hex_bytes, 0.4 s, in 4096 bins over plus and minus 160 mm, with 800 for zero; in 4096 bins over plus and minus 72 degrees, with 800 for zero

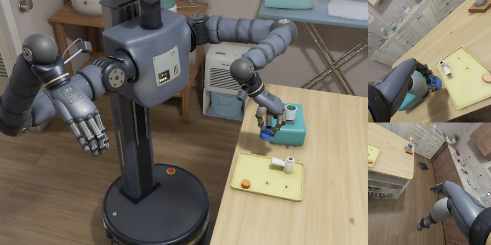R -230 616 725, 0 100 0, 73 0 -68, 96, tips 15 -12 123, 21 106 124, 4 106 125, -13 107 122, -28 104 102. L 267 834 1010, 0 100 -1, -96 0 27, 15, tips 16 -31 124, 24 -60 125, 6 -63 125, -10 -42 56, -22 -41 51. Base. Camera 966, 0 62 78, 100 1 0

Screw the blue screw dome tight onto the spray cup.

80080080080080080000080080080080080080080080080080080080080080080051F6875F57FF7FE631FFF7FE7EA7FA7F78137F97FA81C7F28008008007FB7F37F4800800800
